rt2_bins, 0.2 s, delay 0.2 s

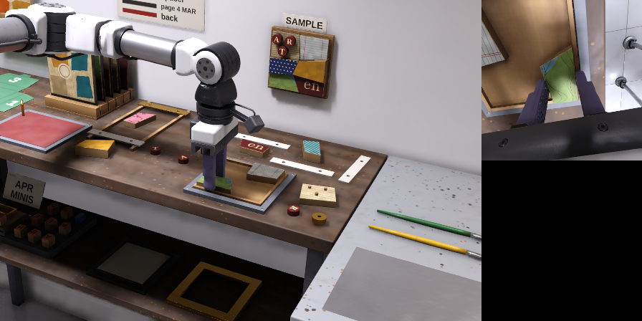R 636 -279 26, 0 -1 -100, -98 -20 0, 36. Camera -239 -882 592, 76 48 -44, 55 -83 5

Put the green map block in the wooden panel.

0 128 128 128 128 128 128 137
